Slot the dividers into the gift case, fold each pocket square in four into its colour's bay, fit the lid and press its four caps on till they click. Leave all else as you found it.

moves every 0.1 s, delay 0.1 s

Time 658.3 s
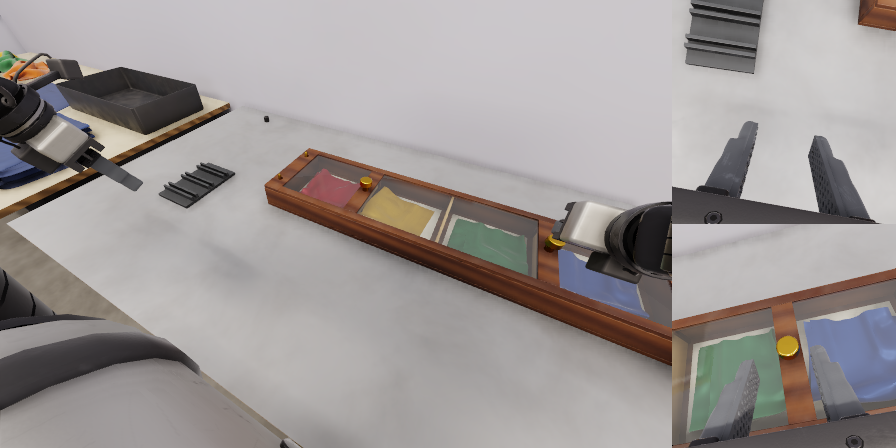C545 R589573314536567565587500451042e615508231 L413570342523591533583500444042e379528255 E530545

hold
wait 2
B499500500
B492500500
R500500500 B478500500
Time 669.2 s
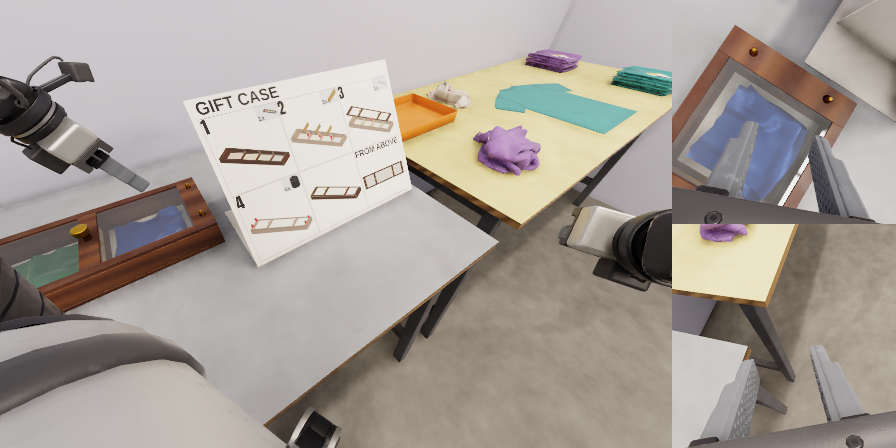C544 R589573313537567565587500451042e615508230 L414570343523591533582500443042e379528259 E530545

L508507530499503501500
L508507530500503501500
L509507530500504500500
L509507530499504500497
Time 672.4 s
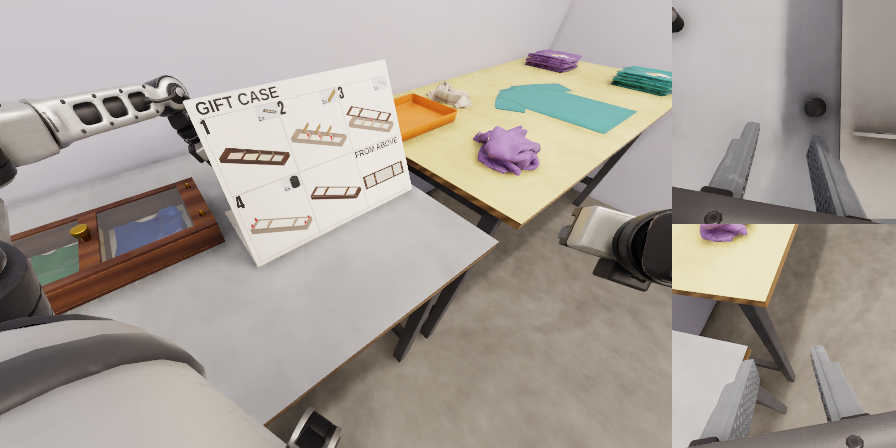C544 R589573313537567565587500451042e615508230 L442597386540590516538499408037e399538310 E530545

L507501499501515498500e507499507
L507500499501515498500
L507501498501514499500
L507502498501514499500
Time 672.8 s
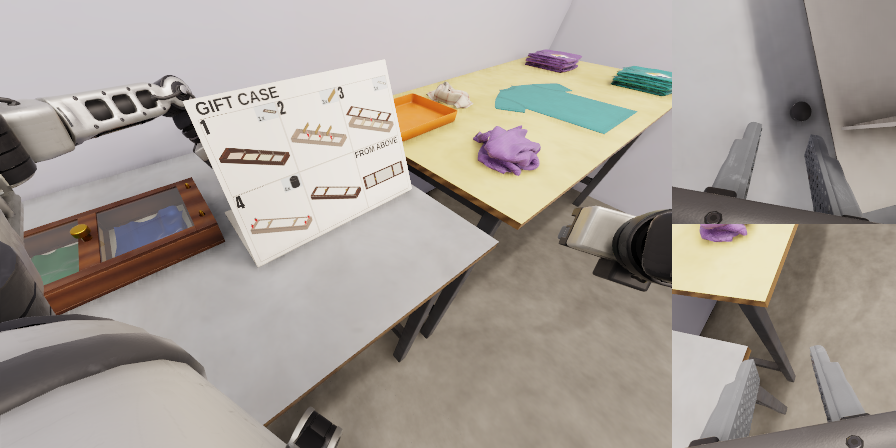C544 R589573313537567565587500451042e615508230 L446597386545589507517499401036e402538313 E530545

L506501498501514498500
L504501499
L501501500500502500500
hold
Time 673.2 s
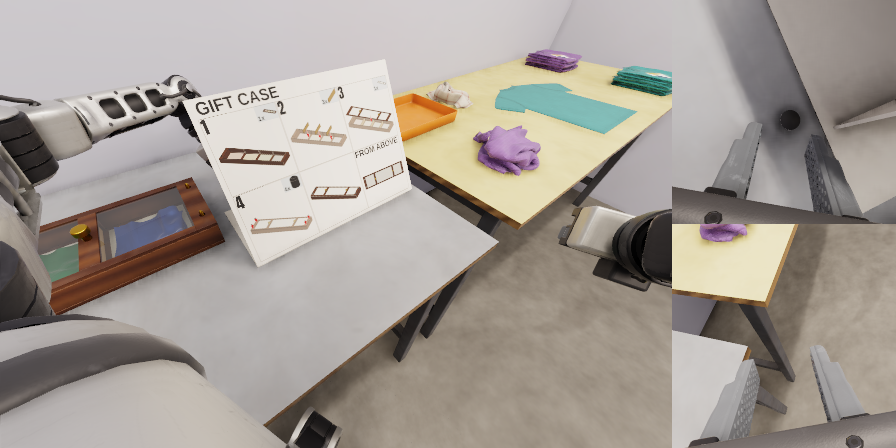C544 R589573313537567565587500451042e615508230 L448598385547588501502501400036e404539315 E530545

hold
L503503499500502500497
L507506499500503500500
L509508498499503500500
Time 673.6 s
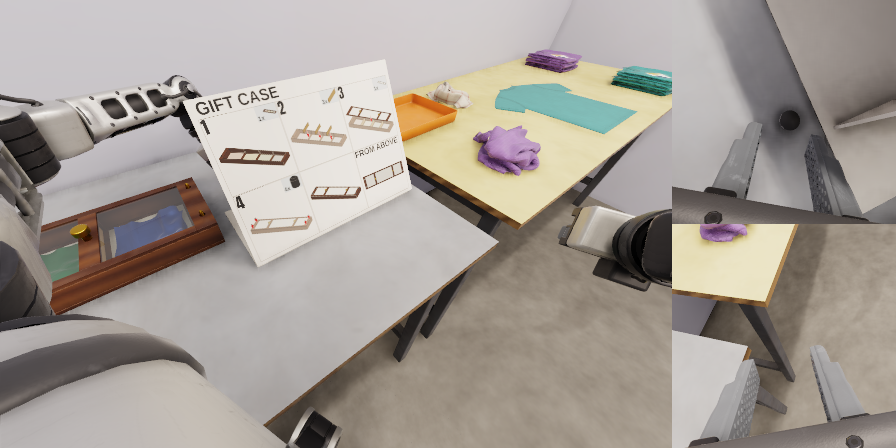C544 R589573313537567565587500451042e615508230 L449599385547588500499500400033e405540316 E530545

L508508498500503500500
L507508499500502500500
L505508500
L504508500
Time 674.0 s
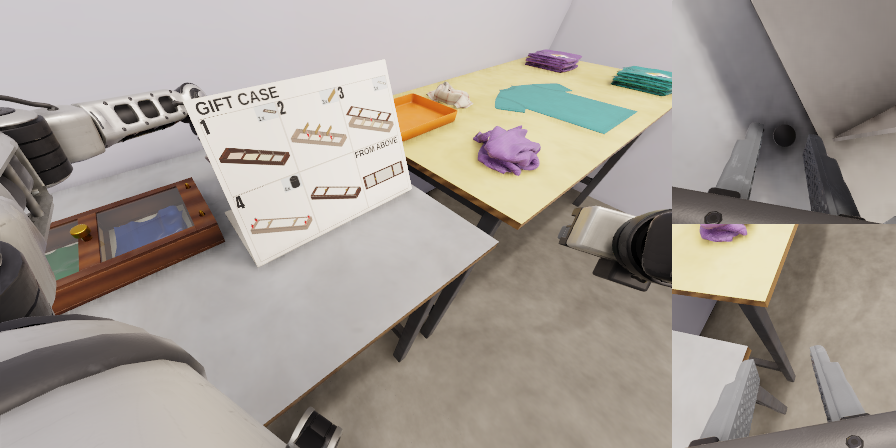C544 R589573313537567565587500451042e615508230 L452602384547588498496500400033e407541317 E530545

L504507500
L503504500
hold
hold
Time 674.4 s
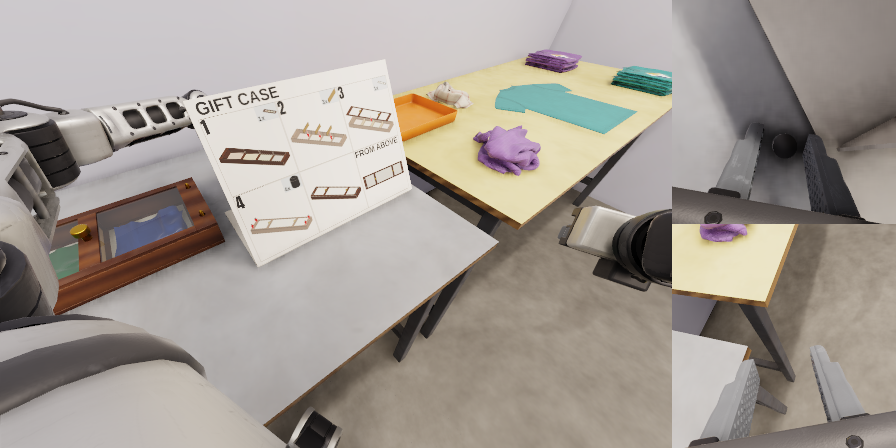C544 R589573313537567565587500451042e615508230 L453605384547588498496500400033e408542317 E530545

L500500500500500500488
hold
hold
hold
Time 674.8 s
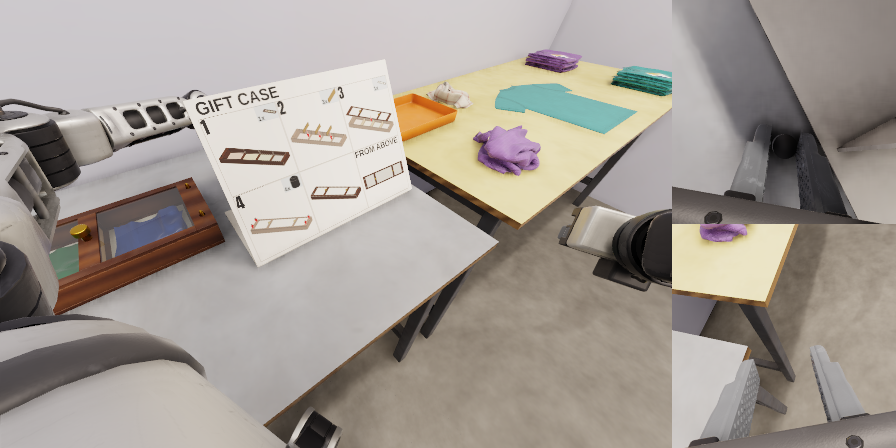C544 R589573313537567565587500451042e615508230 L453605384547588498496500400021e408542317 E530545

L500500500500500500489
hold
hold
hold
L500500500500500500491
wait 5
L498491500
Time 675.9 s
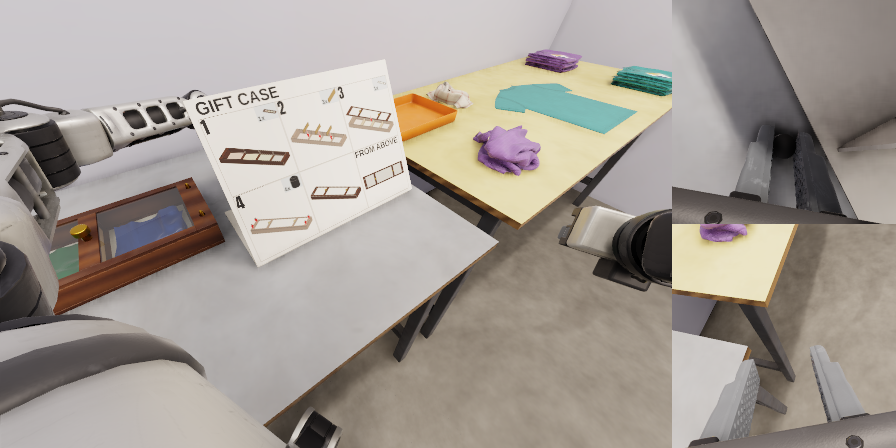C544 R589573313537567565587500451042e615508230 L453605384547588498496500400017e408542317 E530545

L495482499
L492477498500498500500
L488478497500495500500
L486478496500494500500
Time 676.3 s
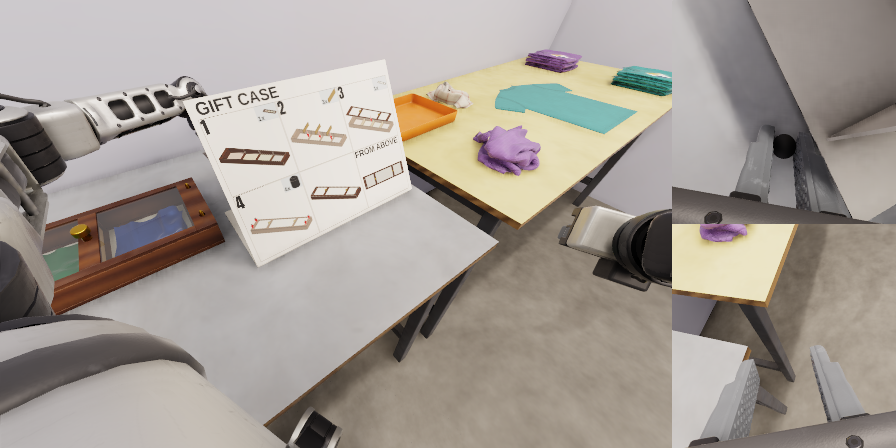C544 R589574313537567565587500451042e615508230 L450596384547588500500500400017e404539315 E530545

L486479495500494500500
L485481495500494500500
L484484494500494500500
L482488492500492500500
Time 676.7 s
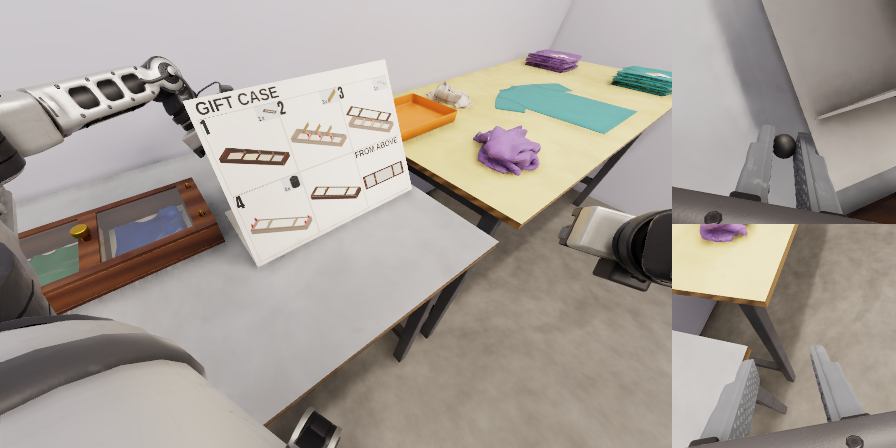C544 R589573313537567565587500451042e615508230 L443588381547588505509500400017e398536309 E530545

L480491491500490500500
L478494490499489500500
L477497489499490499500
L477499488500490499500
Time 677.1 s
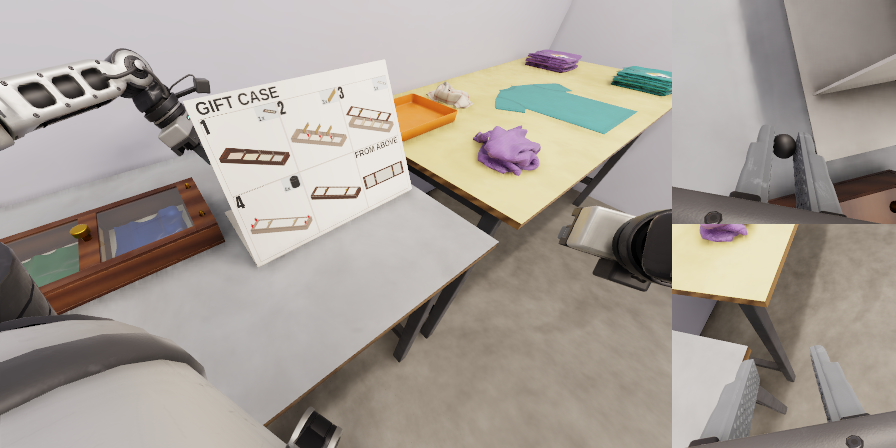C544 R589574313537567565587500451042e615508230 L434585377546588511525500403017e391533300 E530545

L476500487500489500500
L476499488500489500500
L477499489500490500500
L486500493
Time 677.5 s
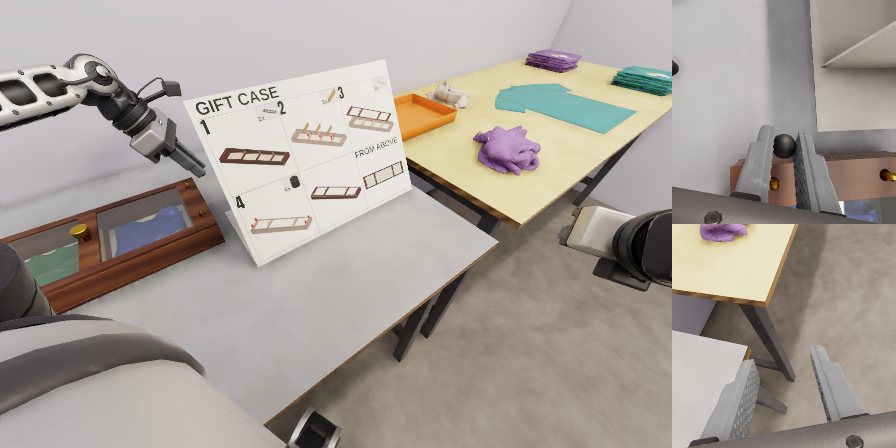C544 R589573313537567565587500451042e615508230 L423584371543588519540500408017e385530290 E530545

hold
hold
L500500500500499500500
hold
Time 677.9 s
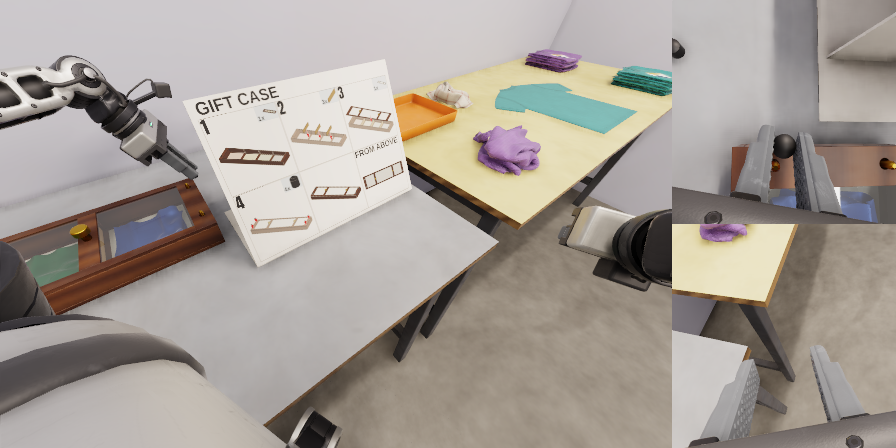C544 R589573313537567565587500451042e615508230 L422584371543588520542500409017e385530289 E530545

hold
L495502498
L491503496
L489504496
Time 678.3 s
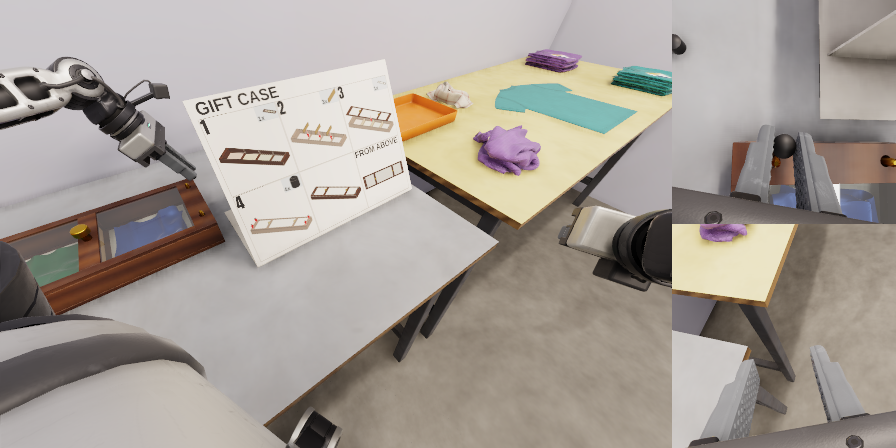C544 R589573313537567565587500451042e615508230 L420585370543588520542500409017e384529288 E530545

L490504496
L494502497
hold
L500502500
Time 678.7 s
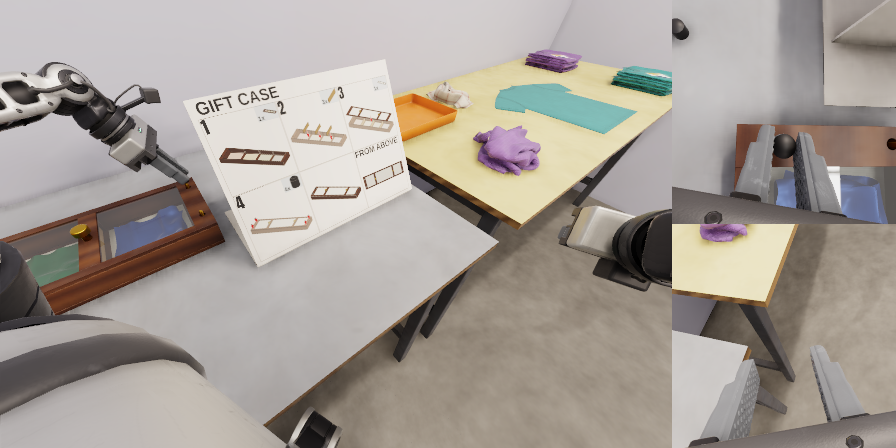C544 R589573313537567565587500451042e615508230 L417586369543588520542500409017e384529287 E530545

L500504500
L500504500
L500504500
L500504500
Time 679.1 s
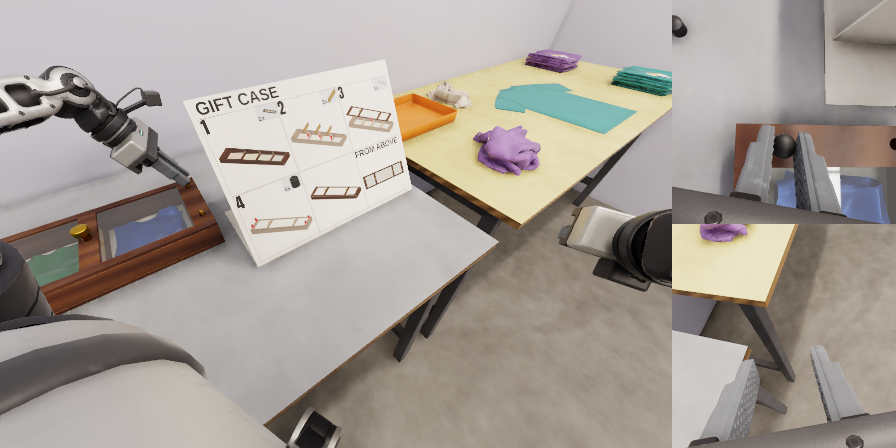C544 R589573313537567565587500451042e615508230 L417588369543588520542500409017e384529287 E530545

L500504500
hold
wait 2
L500501500
L500503500
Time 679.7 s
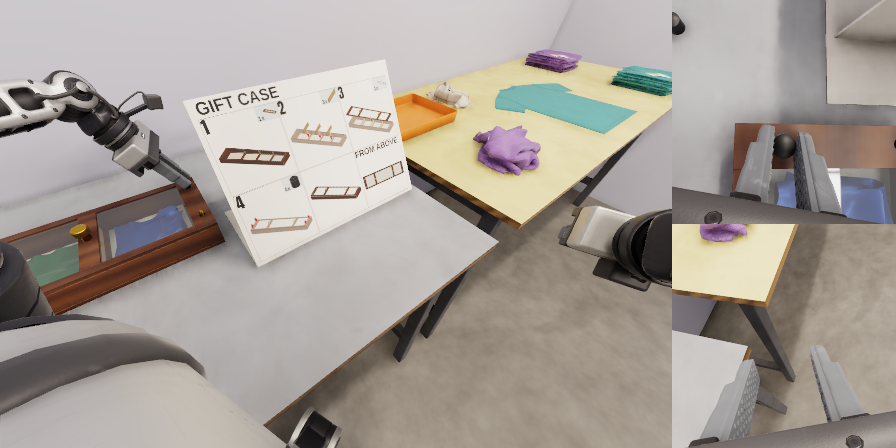C544 R589573313537567565587500451042e615508230 L417589369543588520542500409017e384529287 E530545

L500504500
L500504500
L500503500
L500503501
